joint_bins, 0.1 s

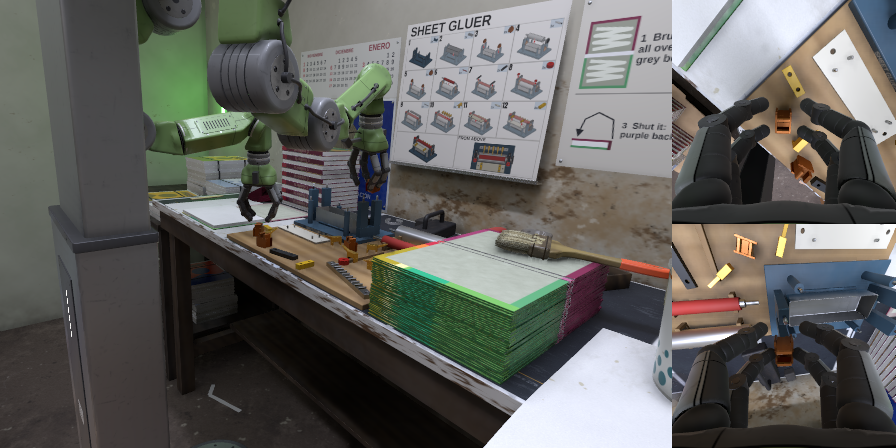R joints -23 -5 61 59 137 128 68, 525 11 1030, 18 14 -97, -1 99 14, 34, tips 18 -25 146, 18 25 147, -18 17 150, -18 -18 150. L joints -2 -55 57 99 134 118 -81, 313 218 918, 10 10 -99, 74 -68 0, 34, tips 18 25 146, 18 -25 146, -18 -25 147, -18 25 146. Torso joints 821. Base. Camera -251 -766 1185, 63 74 -25, 77 -64 5

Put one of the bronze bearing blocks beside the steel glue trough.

128 128 124 129 131 123 130 69 128 128 128 128 128 128 128 128 128 128 128 128 129 128 128 128 128 128 127 69 128 128 128 128 128 128 128 128 128 128 128 128 128 128 128 128
